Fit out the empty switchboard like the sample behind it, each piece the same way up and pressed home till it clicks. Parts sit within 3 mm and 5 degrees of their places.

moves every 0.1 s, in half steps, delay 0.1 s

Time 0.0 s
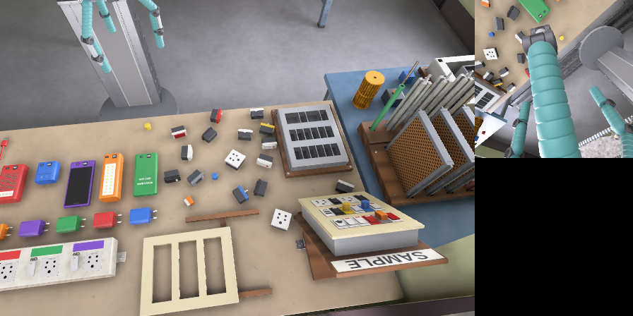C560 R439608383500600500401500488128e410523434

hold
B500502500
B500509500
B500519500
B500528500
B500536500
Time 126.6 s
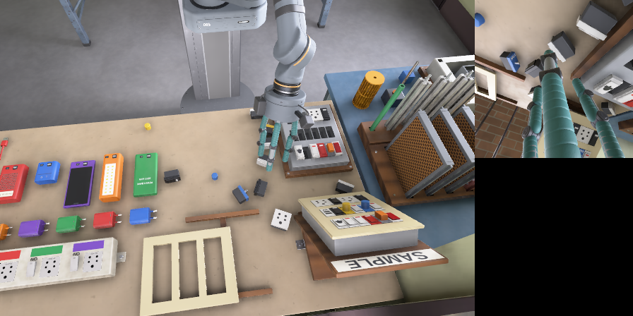C560 R521677353486589456531546583066e522584436

R496502501
hold
hold
hold
hold
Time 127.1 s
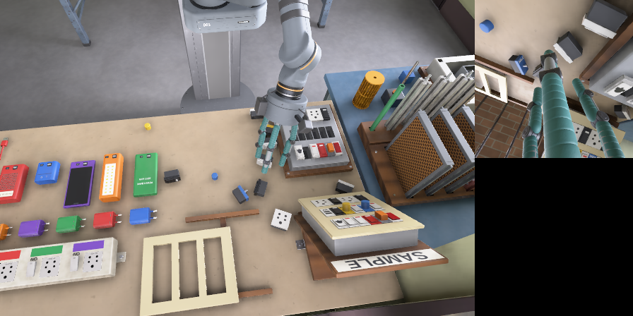C560 R520677353483588456532547582066e523585437

R500502500
hold
hold
hold
R490514506
R483530512
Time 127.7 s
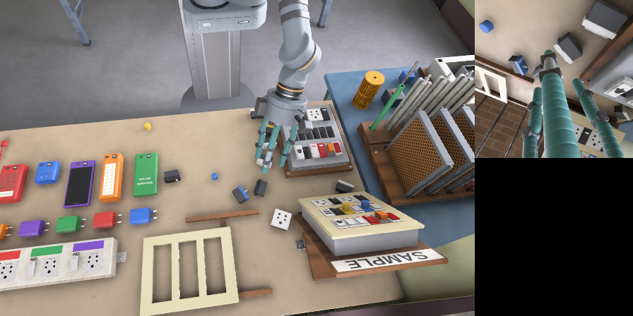C560 R520678353483588456532547582066e523585437

R485538511
R490536508
R497524503
R498512500500500498477
R500506500
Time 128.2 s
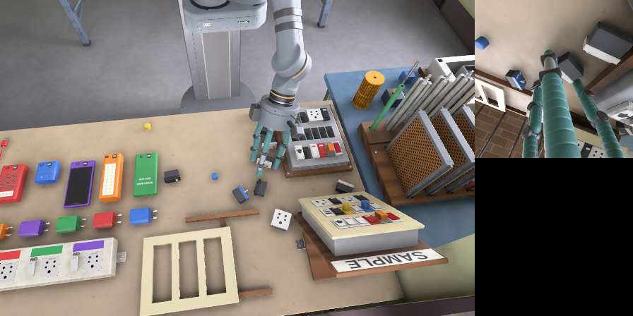C560 R517686355483588456532547582066e522588436

hold
hold
hold
hold
hold
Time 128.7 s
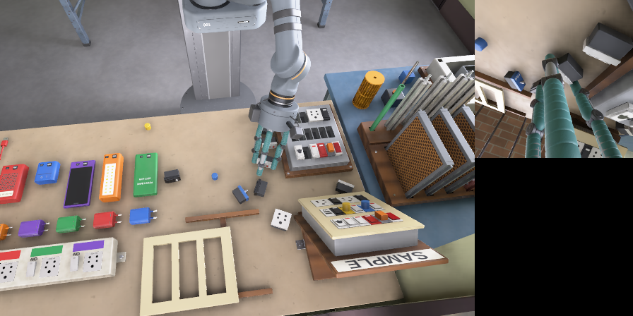C560 R517686355483588456532547582052e522588436

hold
hold
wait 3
R500498500
hold
hold
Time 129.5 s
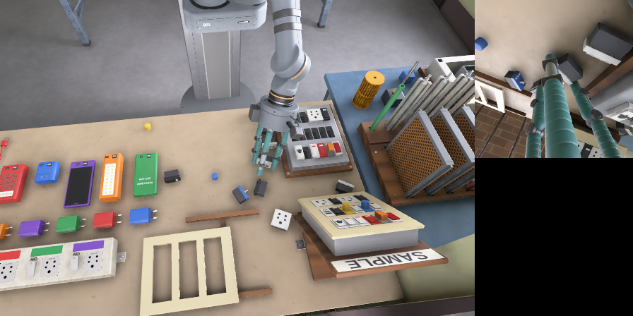C560 R517686355483588456532547582052e522588436

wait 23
R500488500
R498476501500498500500
R486478507502486500500
R470488511502472500500
R460496513502462499500
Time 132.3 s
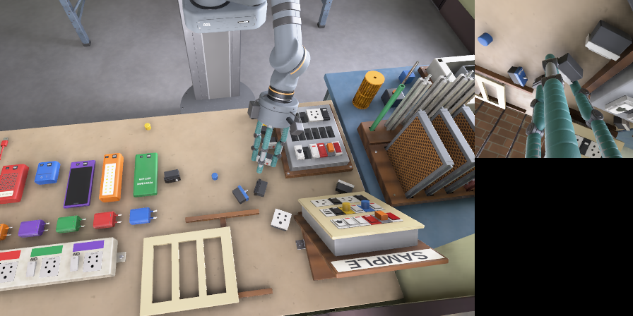C560 R515682356486588455526547585052e518583437

R455500516503456497500
R459502515501458496500
R471504509500470498500
R480504505500482500500
R489504501500486500500
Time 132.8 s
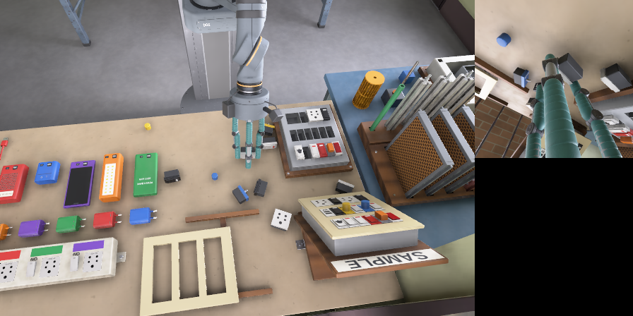C560 R505682359502589454498546589052e503573433

R490504500499486498500
R484504504500488498500
R485508509500492498500
R497510505
R504512501
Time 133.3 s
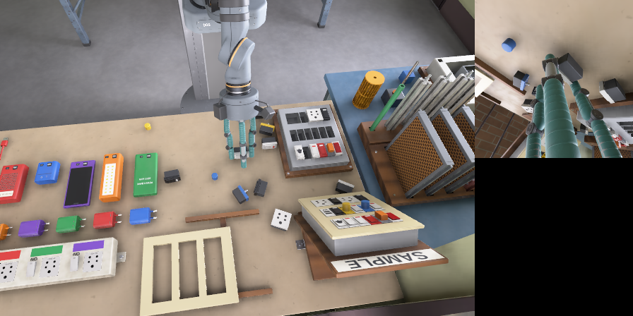C560 R502684361506588454489547588052e492571428

R504510499
hold
R500502500
hold
hold
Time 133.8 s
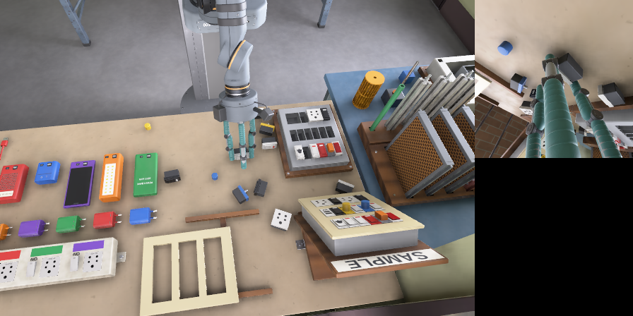C560 R502686360507588454489547588052e491571426

hold
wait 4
R500498500500500500515
R502498499
R505498495506500501500
R503500497510500502500
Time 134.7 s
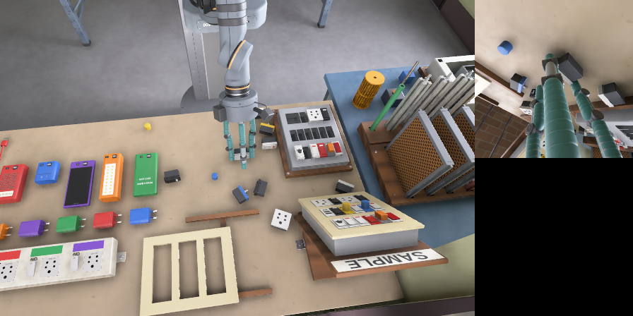C560 R502686360507589454490546588059e493572427

R501500502512498503500
R497500503512500503500
R494502500516500502500
R499504498530500505500
R501502496543500509500
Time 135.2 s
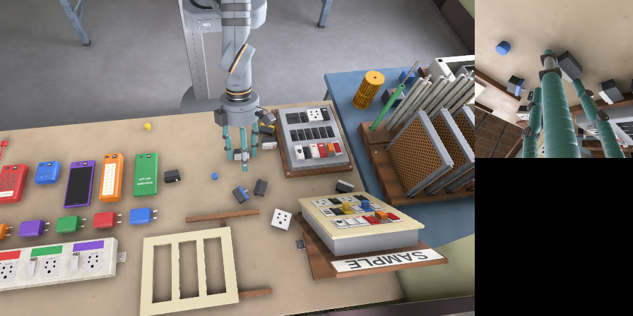C560 R502686360506594467488533594067e498576425

R499502496549500510500
R497502497549500508500
R498502500540500506500
R501502502528500503500
R505500503515500499500
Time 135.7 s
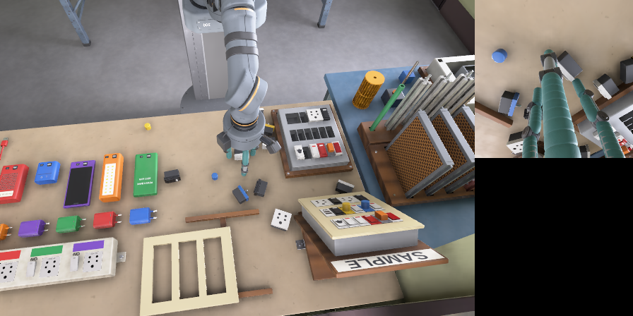C560 R502686359498600508487492599067e497595408

R504500501
hold
R500500500500500500500
hold
hold
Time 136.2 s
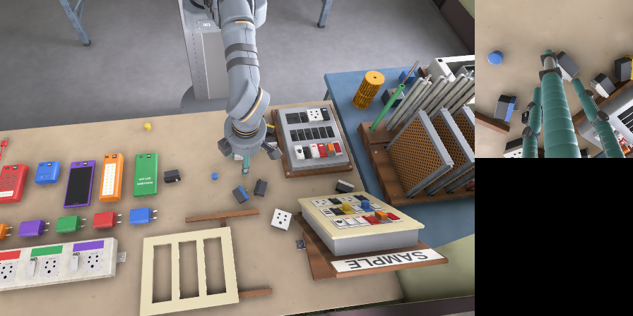C560 R502686359498599512488488598067e496597407

R500502498
R500504498
R500506498
R500504500500502500476
hold
R500502500500500500500
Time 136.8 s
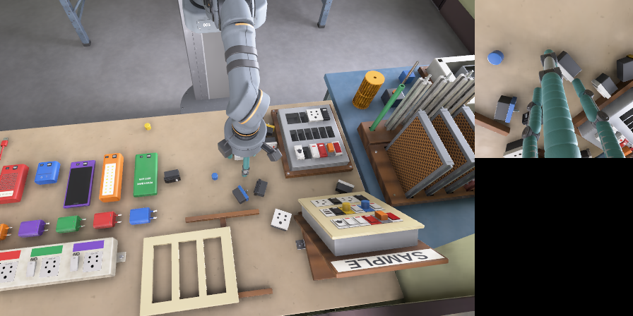C560 R502687359499599512488488599063e496598406

R500502500
hold
hold
hold
hold
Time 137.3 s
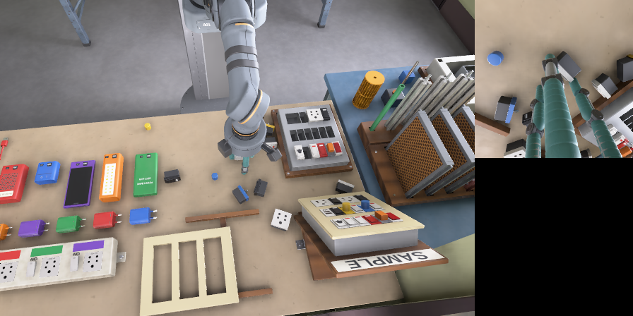C560 R502687359499599512488488599052e496598406

hold
hold
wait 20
R500490500
R502476500500498498500
R516468502500484484500
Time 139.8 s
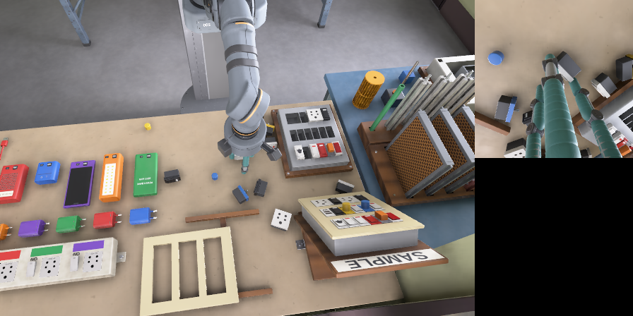C560 R502685359499599512487488598052e496597407

R534468502500470467500
R550470504498454450500
R565470506493442438500
R569466505486440433500
R571464505479442429500
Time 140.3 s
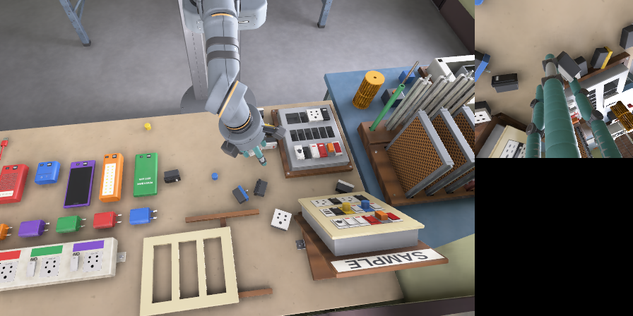C560 R517677360537592515445509583052e486594406

R569464505470446429500
R569464505464450427500
R571462505458454428500
R569464505452460428500
R567470504448466429500
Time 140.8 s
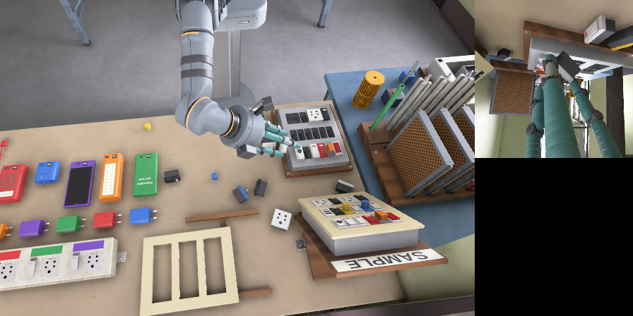C560 R535667362580558515442571538052e477599403

R563480503445474433500
R553498503452484443500
R539512501464492456500
R520520501479496476500
R506522501
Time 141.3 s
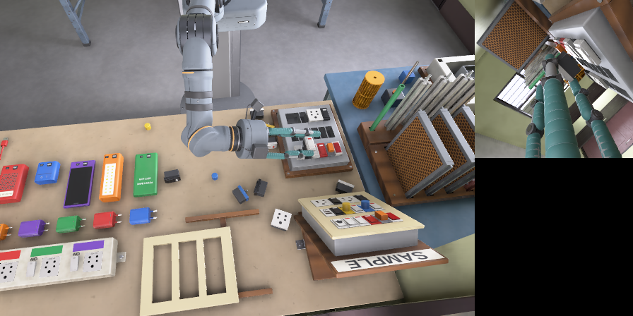C560 R548667362597522513478597498052e476614399

R500514502
hold
R500502500
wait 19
R500502500
R498504500
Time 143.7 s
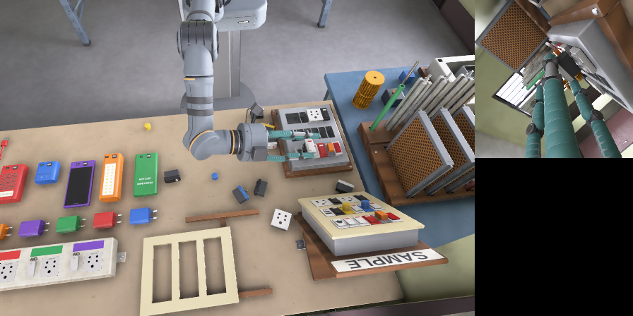C560 R548669362597523513477597498052e476615398

R498506501
R498508501
R498512500
R498512500
R500510500
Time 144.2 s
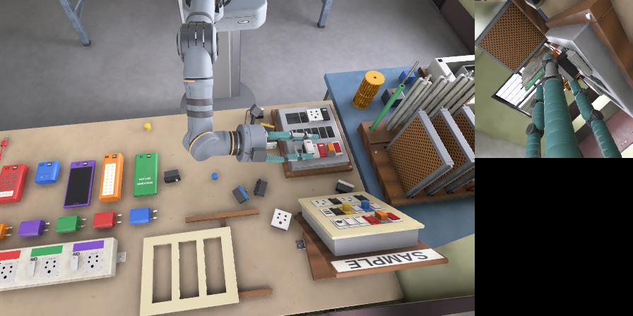C560 R547671362597523513477597498052e476617398

R502508499
R502508499
R502510500
R500510500
R500506500
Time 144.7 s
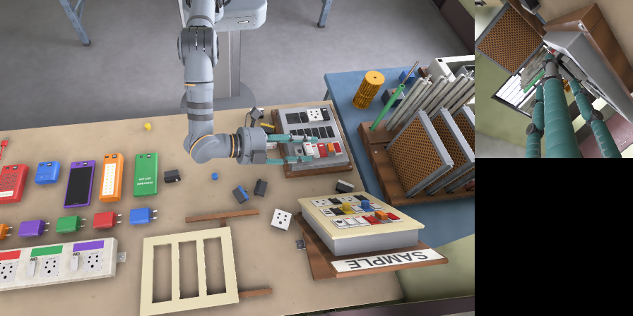C560 R547674362597523513477597498052e476619398

hold
hold
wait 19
R502502500500502500510
R502502500500502500507
hold
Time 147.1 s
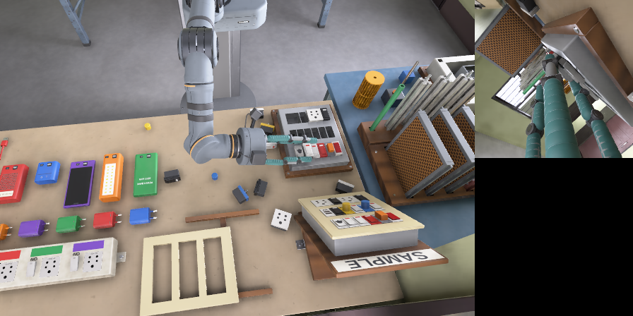C560 R548675362597523512477597498056e476619398

hold
hold
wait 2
R500482500
R498466501498498501491
R488474516488496514500
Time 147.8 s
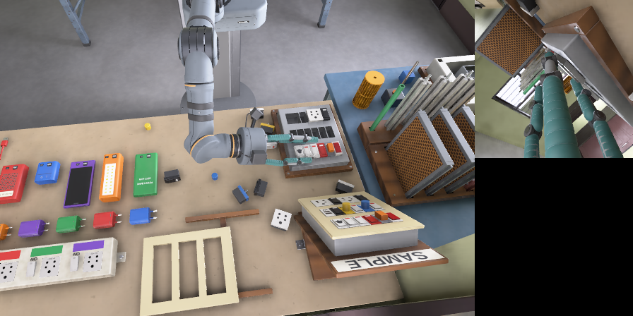C560 R548672362597523512477597498059e476616398

R477492534477492527500
R467500551464486545500
R458504562455480557500
R452506568454474561500
R450510570457468564500
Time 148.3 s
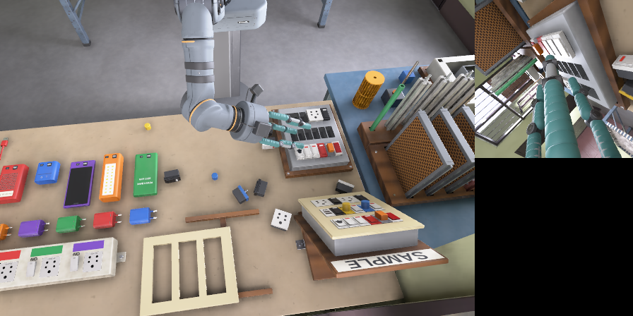C560 R539670374580559510447578467050e480584413

R450514568463464565500
R450514568467460566500
R448516568471458567500
R446518567477456568500
R447518565483454568500
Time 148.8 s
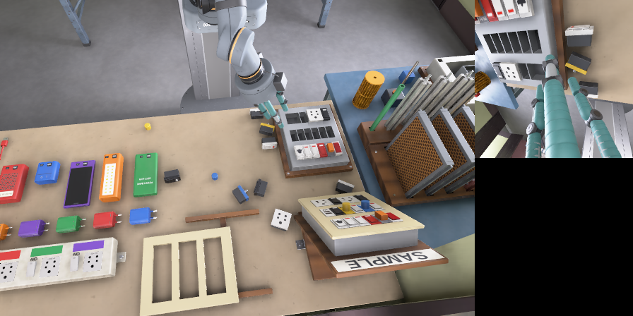C560 R526674393530595504435524428050e494565436

R448518561487456567500
R456516551492462558500
R468514537497472545500
R481508520500484527500
hold
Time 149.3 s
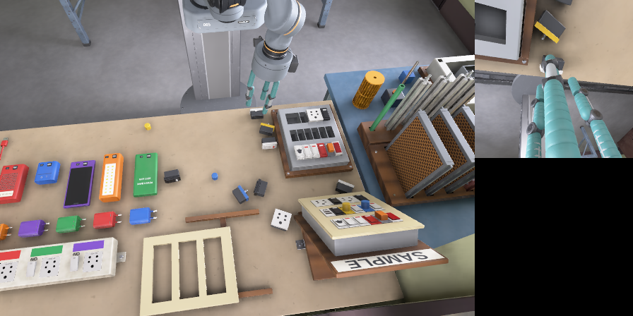C560 R515678407481598498460491409050e508564445

hold
hold
hold
R500502500
R497510495
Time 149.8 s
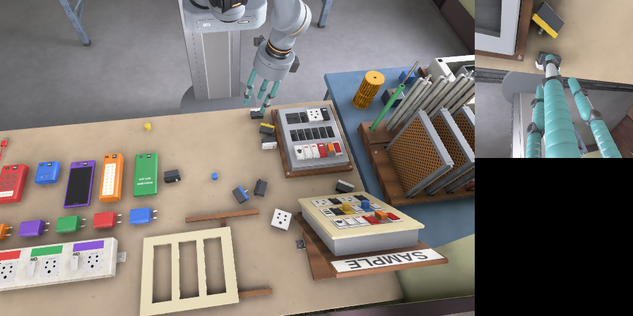C560 R514678407479598498461490409050e509564445

R491524487500502500500
R487534484
R491538487
R495530495
R499518498
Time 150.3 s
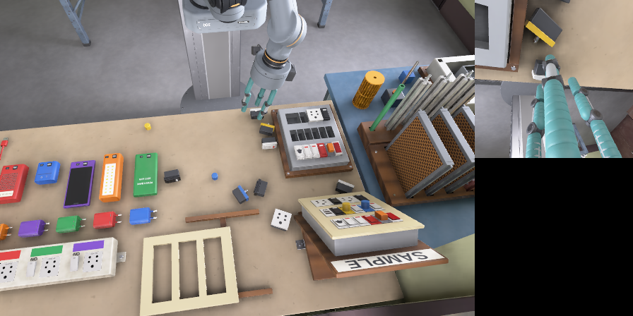C560 R512686404479598498460490409050e510568438

R498508500500500500477
hold
hold
hold
hold
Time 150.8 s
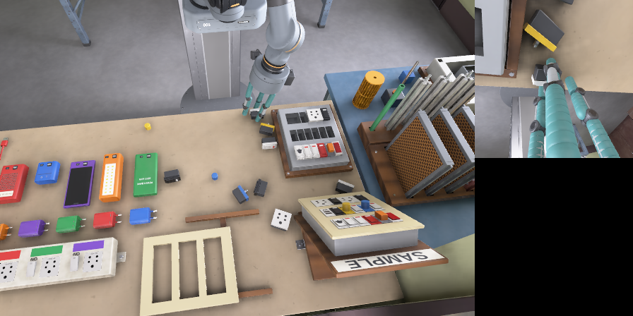C560 R512687404479598498460490409037e511568437

hold
hold
hold
R500488500
R499476498500504500500
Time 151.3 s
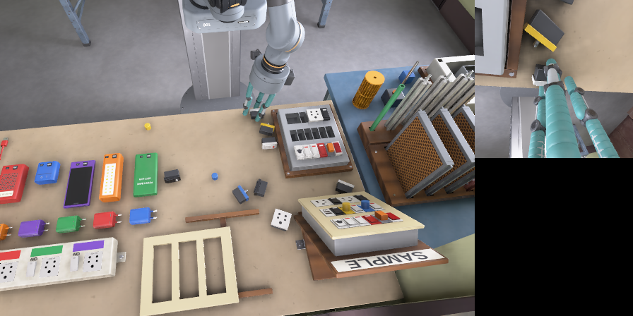C560 R512687404479598498460490409036e510568438

R485476486498516500500
R466486469498530500500
R449496450498546500500
R438502441498556500500
R445508449498550500500
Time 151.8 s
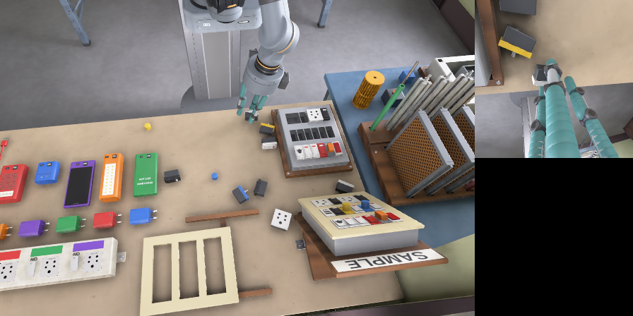C560 R504683396480598503437489423036e503570432

R458512463496538499500
R478514480496520501500
R496516493
R502514499
R500510500500500500500
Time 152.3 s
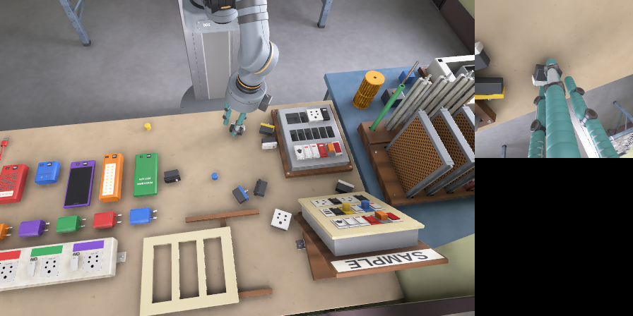C560 R496686389481598506421488440036e500573426

hold
hold
hold
R502498500500500500512
hold
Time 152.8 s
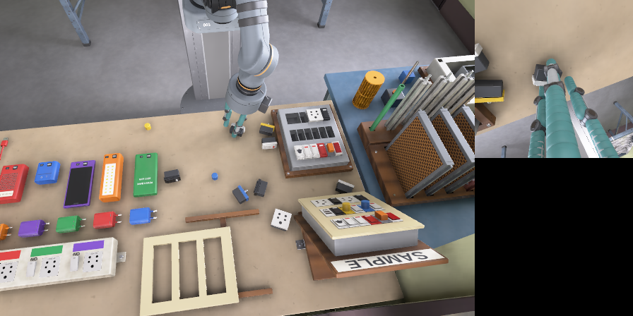C560 R496687389481598506421488440036e500573426

hold
hold
hold
hold
hold
R500478500
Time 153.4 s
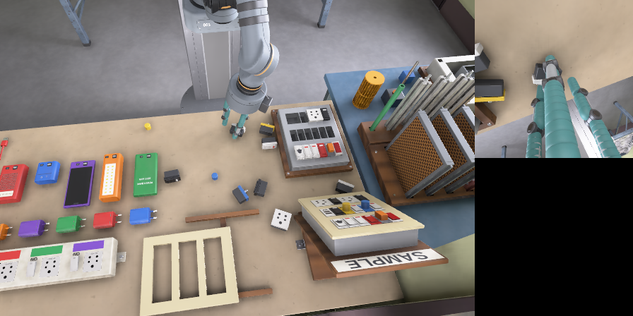C560 R496687389481598506421488440048e500573426

R500460502500496500518
R505464505497484495500
R510480511496468491500
R517488515493450488500
R518490519489440485500
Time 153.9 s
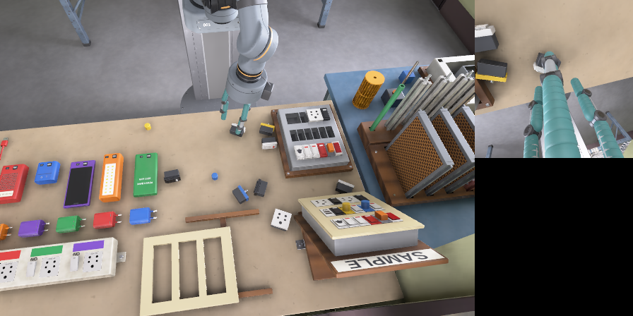C560 R498680391486599498436490424066e497567435

R518492519489446487500
R513498514492460492500
R507500506497478497500
hold
R500500500
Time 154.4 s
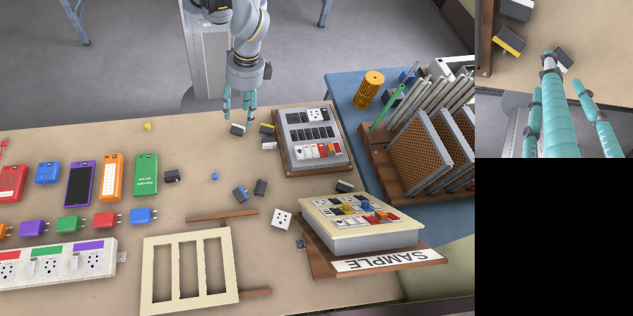C560 R501679394495599489462487408066e494563442

hold
R500502500
R500514498
R500528498500500498500
R500538498
R500536498
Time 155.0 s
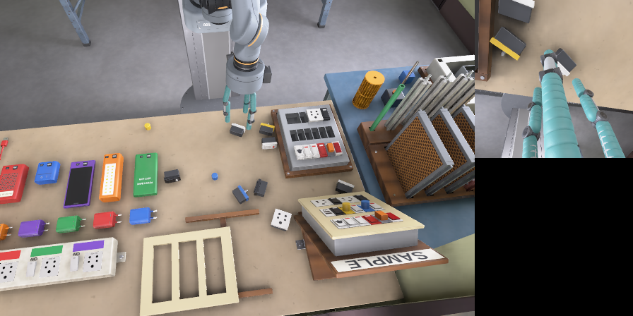C560 R501684394495599489461488408066e494565438

R500524500
R500512500500500500477
R500504500
R500502500
hold
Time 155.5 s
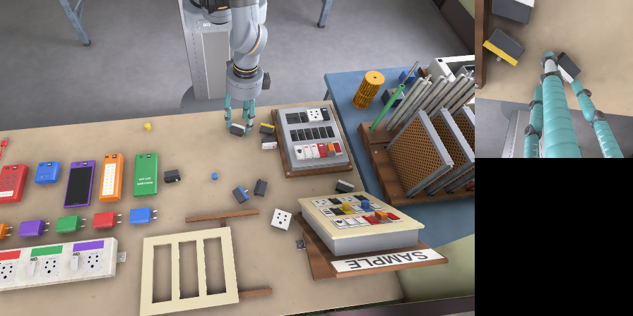C560 R501688394495599489461488409053e495566435

hold
hold
hold
hold
hold
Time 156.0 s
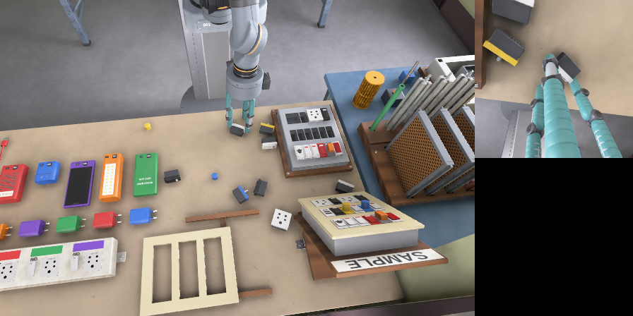C560 R501688394495599489461488409052e495566435

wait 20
R500488500
R504476501500502498500
R523468498501510486500
R548466491505520470500
R576466486512530453500
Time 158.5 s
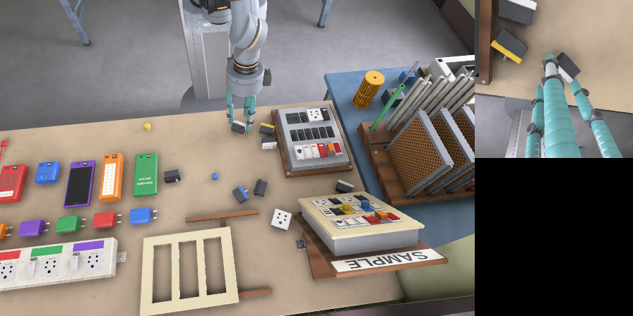C560 R505682394501599490456492411052e492564438

R597464483517538438500
R606458481523540434500
R604454478527540434500
R604458478532538436500
R604462478539536435500
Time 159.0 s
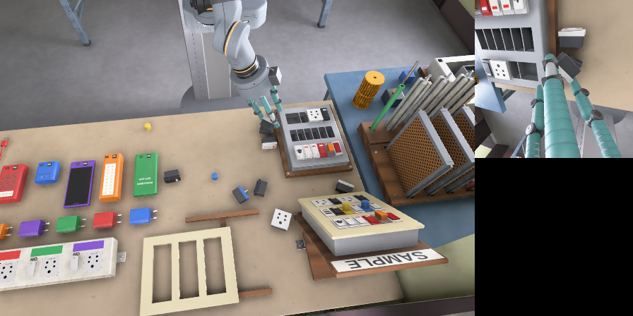C560 R530672389550587500435537434052e484569430

R602478478542532438500
R598492477546528439500
R600500478550524440500
R594502478551520445500
R579504482545514453500
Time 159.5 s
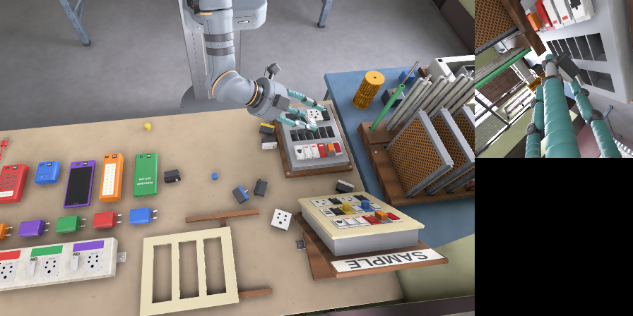C560 R557668383589545510458588477052e487591409

R559506488533510465500
R532506496519506482500
hold
R500500500500500500500
R500500500
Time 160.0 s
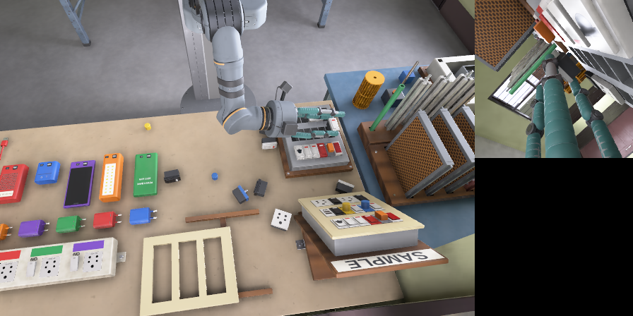C560 R568669381597523512477597498052e490603403

hold
hold
hold
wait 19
R500504500
R500508500
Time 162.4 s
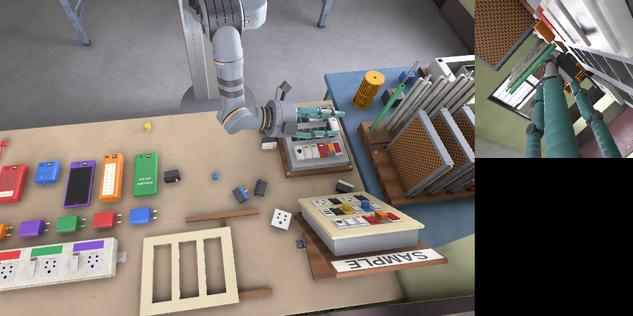C560 R568670381597523512477597498052e491603403

R500510498
R500510500
R498512500
R500510500
R502508499
